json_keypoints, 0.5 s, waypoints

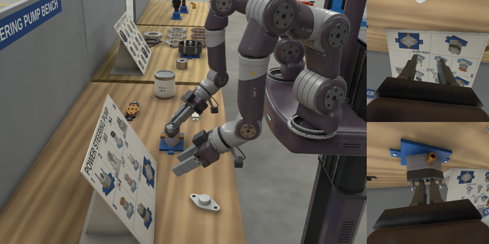R 444 -125 88, 66 38 -65, -51 86 -1, 14. L 414 246 149, 75 -13 -65, 17 99 0, 52. Base. Camera 392 1104 729, 2 -89 -46, -100 -3 2
{"right": {"points": [364.7, -171.0, 165.8, 452.5, -139.6, 88.4, 435.3, -110.5, 88.0]}, "left": {"points": [324.4, 260.9, 227.5, 420.2, 280.9, 149.4, 408.1, 210.2, 149.4]}, "base": [0.0, 0.0, 0.000]}

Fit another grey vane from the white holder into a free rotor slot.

{"right": {"points": [364.3, -172.2, 179.6, 452.2, -140.9, 102.2, 434.9, -111.7, 101.8]}, "left": {"points": [324.5, 260.8, 227.5, 420.3, 280.7, 149.4, 408.3, 210.0, 149.4]}, "base": [-0.1, 0.0, 0.000]}
